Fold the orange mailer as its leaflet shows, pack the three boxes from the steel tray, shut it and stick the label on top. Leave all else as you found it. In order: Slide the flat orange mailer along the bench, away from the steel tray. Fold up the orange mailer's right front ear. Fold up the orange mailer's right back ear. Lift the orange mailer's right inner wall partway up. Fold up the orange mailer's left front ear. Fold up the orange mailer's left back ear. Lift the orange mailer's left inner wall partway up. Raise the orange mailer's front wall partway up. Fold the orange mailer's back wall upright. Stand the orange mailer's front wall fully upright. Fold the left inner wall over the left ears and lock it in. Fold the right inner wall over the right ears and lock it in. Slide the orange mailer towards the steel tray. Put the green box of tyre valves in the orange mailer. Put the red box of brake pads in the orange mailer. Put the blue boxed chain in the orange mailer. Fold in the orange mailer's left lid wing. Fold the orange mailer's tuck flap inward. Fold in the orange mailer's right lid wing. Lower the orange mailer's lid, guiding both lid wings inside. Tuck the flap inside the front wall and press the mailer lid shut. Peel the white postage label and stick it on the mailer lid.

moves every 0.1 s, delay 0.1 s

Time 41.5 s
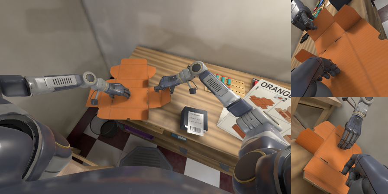C559 R524644346483598500402483502030t516515607i516578607m506544574r490540566l479539560e599601283 L459656342501599512401502490080t505500623i520405625m504404625r488403622l473406607e385562294 E506559

R474476501t499501499e495490515
R473478501500500501500e493491515
R473478500500500504500
R472479499500500508500
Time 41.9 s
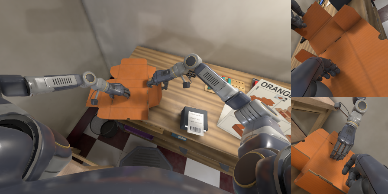C559 R513633346481598500402481502030t516516607i516578607m506544574r490540566l479539560e597596290 L459655342501599512401502490080t505500623i520405625m504404625r488403622l473406607e385562294 E506559

R470484499500500510500
R468491500500500510500
R465499501500500506500e485505508
R466504501e484500511
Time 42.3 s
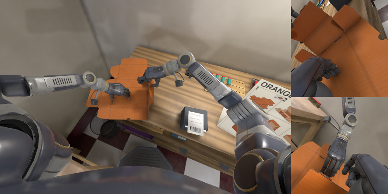C559 R499627346468595500405468502029t515516607i516578607m506544574r490540566l479539560e592599292 L459655342501599512401502490080t505500623i520405625m504404625r488403622l473406607e385562294 E506559

R479504501e490500507
R493503501e497501501
Rt501499500e501501499
R500501500
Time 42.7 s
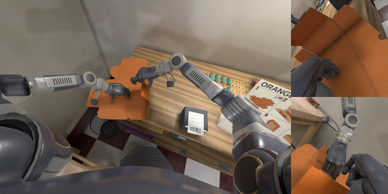C559 R491628346468595500405468502029t515517607i516578607m506544574r490540566l479539560e587598296 L459655342501599512401502490080t505500623i520405625m504404625r488403622l473406607e385562294 E506559

R500498500t500495504i499504506
R499485500t500489513i499511517
R498471500t499481517i499516517
R498465500t494485513e504483509
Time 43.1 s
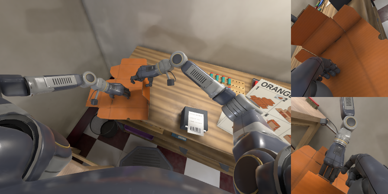C559 R491623346468595501405468502041t516509615i515586620m506544574r490540566l479539560e587597296 L459655342501599512401502490080t505500623i520405625m504404625r488403622l473406607e385562294 E506559

R498464501t500492506i500506503e503481510
R498464501t503500501e502482509
R497470500500500500500t503502500e501483509 L497514496
R494495500502500495500 L493506495
